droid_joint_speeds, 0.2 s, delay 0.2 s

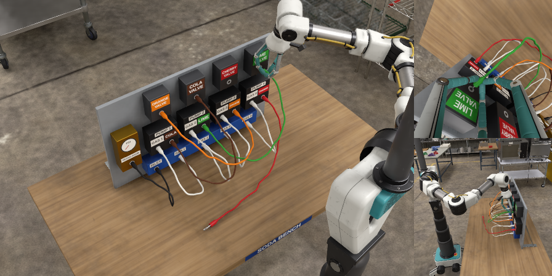R joints 78 57 -70 103 76 -91 -51, 643 -342 331, 24 1 -97, -6 100 0, 8, tips 0 -18 199, 3 4 196, -8 2 197. Torso joints 469. Base. Camera -272 755 1492, 51 -45 -73, -67 -74 -1

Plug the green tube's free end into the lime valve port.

[0.00, -0.05, -0.01, -0.08, -0.02, 0.01, -0.03, 0.69, 0.000, 0.056, -0.046, -0.063, -0.037, -0.045, 0.073, -0.034, -0.049, 0.000, 0.000, 0.000, 0.00]
